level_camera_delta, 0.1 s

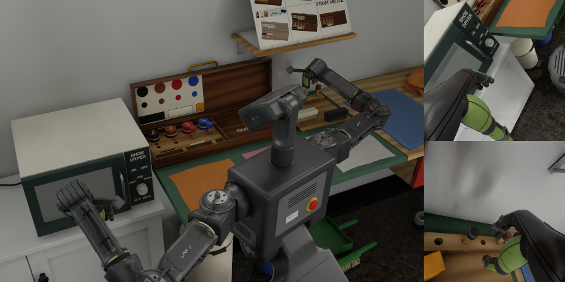R 407 951 1789, 3 97 23, 10 -23 97, 40, tips 15 20 124, 24 74 126, 6 74 126, -10 40 66, -22 39 59. L -308 934 920, -1 100 -9, -11 -9 -99, 96, tips 15 12 123, 21 -106 124, 4 -106 125, -13 -107 122, -28 -104 102. Base. Camera 1056, 0 57 82, 100 0 0

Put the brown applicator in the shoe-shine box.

R536500533501510500500t500500500i500500500m500501500r500500500l500500500 L500500500 B500500500
